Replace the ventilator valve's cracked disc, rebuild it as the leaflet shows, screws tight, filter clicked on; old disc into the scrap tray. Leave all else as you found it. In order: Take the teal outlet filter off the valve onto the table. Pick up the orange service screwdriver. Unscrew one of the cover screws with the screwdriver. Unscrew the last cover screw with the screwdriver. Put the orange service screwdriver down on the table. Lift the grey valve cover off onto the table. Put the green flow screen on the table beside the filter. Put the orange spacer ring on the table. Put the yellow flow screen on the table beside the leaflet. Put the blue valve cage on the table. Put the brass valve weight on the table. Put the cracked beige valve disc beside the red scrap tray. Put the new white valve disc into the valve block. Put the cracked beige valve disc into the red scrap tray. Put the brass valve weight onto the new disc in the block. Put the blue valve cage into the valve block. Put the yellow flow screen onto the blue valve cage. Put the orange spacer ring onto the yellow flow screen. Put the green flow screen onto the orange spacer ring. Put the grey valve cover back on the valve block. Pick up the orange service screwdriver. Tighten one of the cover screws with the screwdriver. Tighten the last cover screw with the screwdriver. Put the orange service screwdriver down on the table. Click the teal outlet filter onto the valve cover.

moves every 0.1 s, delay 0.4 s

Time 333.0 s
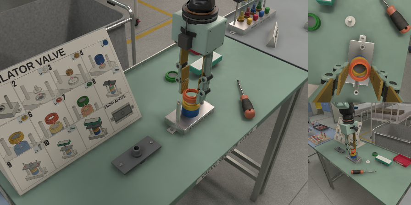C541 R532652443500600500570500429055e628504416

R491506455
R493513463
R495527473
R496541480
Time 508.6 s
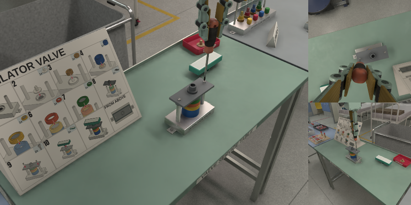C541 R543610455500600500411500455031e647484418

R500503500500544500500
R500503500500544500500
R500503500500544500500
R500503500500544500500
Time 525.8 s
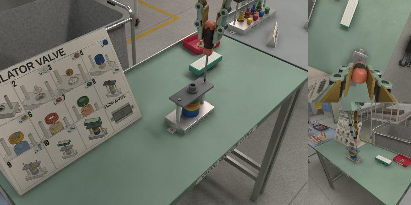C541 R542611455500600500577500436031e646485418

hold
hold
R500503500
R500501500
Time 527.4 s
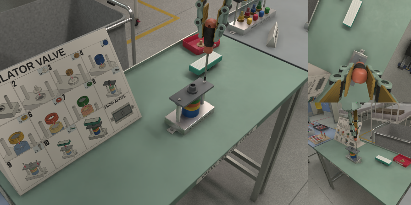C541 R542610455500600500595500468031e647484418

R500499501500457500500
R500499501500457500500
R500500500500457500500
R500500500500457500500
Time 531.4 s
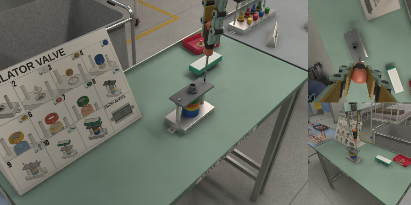C541 R543611455500600500487500599031e647484418

R500503500500544500500
R500503500500544500500
R499503500500544500500
R499503500500545499500
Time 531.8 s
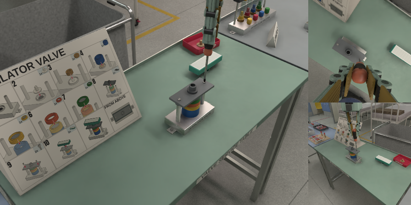C541 R543611455500600500547500588031e646484418

R499503500500545500500
R500503500500544500500
R500503500500544500500
R499503501500544500500
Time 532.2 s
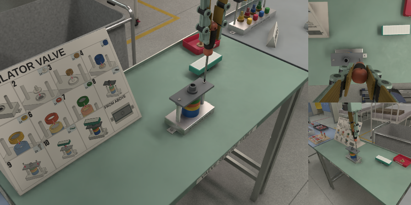C541 R542611455500600500590500544031e646484418

R499503501500544500500
R500503501500544500500
R500503501500544500500
R500503501500544500500
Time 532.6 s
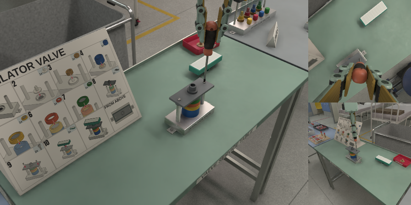C541 R542611455500600500599500483031e646484418

R500503501500544500500
R500503500500544500500
R500503500500530500500
R500503500500514500500
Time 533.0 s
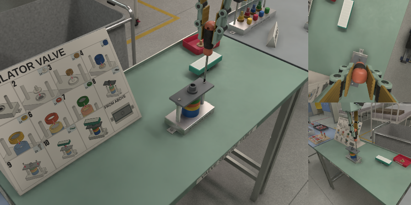C541 R542611455500600500571500429031e646485418

hold
hold
R499499500
R500495500500497500500
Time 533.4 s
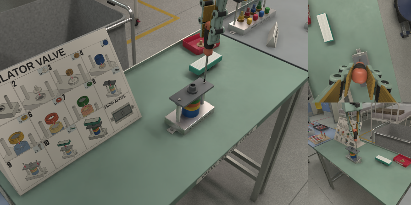C541 R542611455500600500535500406031e646484418

R500494500500483500500
R500496500500467500500
R500499500500459500500
R500500500500457500500
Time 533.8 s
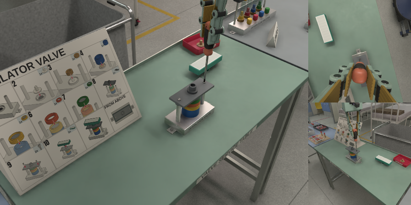C541 R542611455500600500536500407031e646484418

R500500500500457500500
R500500500500457500500
R500500500500457500500
R500499500500457500500
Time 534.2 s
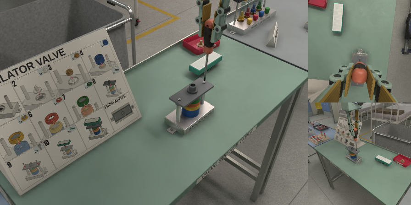C541 R542610455500600500579500438031e647484418

R500500501500457500500
R500500500500457500500
R500500500500457500500
R500499500500457500500
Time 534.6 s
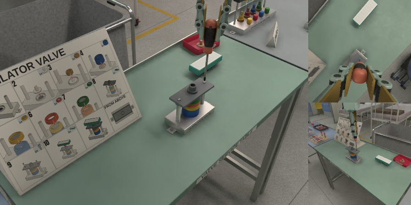C541 R542610455500600500600500495031e647484418

R500500500500458500500
R501500500500457500500
R501500500500457500500
R500500500500457500500
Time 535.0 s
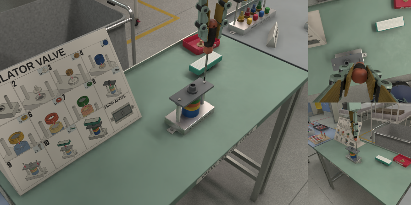C541 R542610455500600500584500555031e647484418

R500500500500457500500
R500500500501457500500
R500499500501457500500
R500499500500457500500
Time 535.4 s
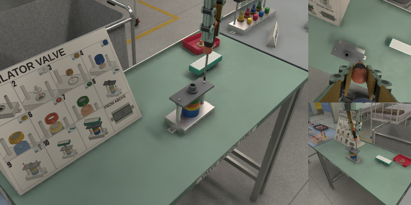C541 R542610455500600500537500593031e647484418

R500500500500457500500
R500500500500457500500
R500500500500457500500
R500499500500457500500
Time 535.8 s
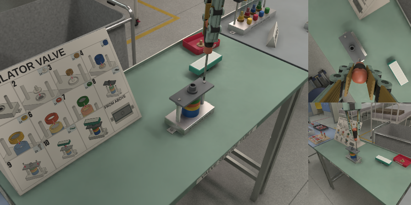C541 R542610455500600500476500597031e647484418

R500500500500457500500
R501500500500457500500
R500500501500457500500
R500499501500457500500
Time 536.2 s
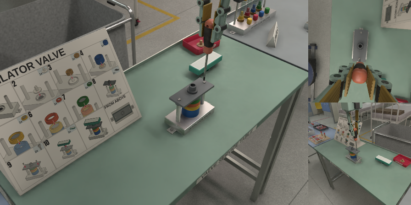C541 R542610455500600500424500565031e647484418

R500499500500457500500
R501500500500457500500
R500500500500458500500
R500504500500471500500
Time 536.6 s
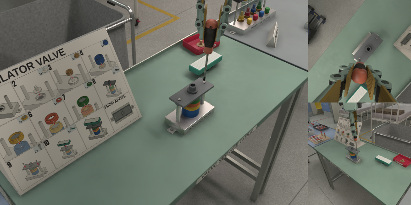C541 R542610456500600500400500508031e647484418

R500508500
R500508500500511500500
R500504500500530500500
R500504500500541500500
